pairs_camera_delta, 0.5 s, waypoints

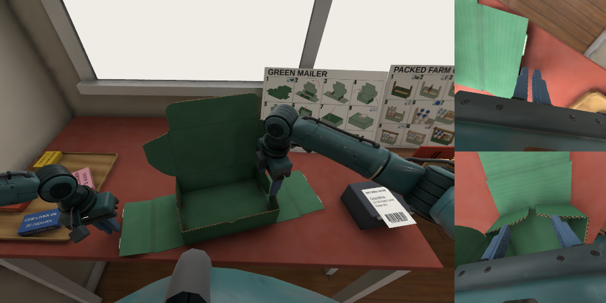R 117 82 612, -1 71 71, 28 68 -68, 71. L -309 205 569, 16 69 71, -96 28 -6, 9. Base. Head -8 44. Camera 572, 0 -72 -70

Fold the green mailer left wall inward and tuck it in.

R: position x=+1 y=+12 z=+11 rotation rx=-1.7 ry=+0.0 rz=-0.2 grip=+1 | L: position x=+13 y=+2 z=+8 rotation rx=+0.3 ry=+0.1 rz=-0.3 grip=+1
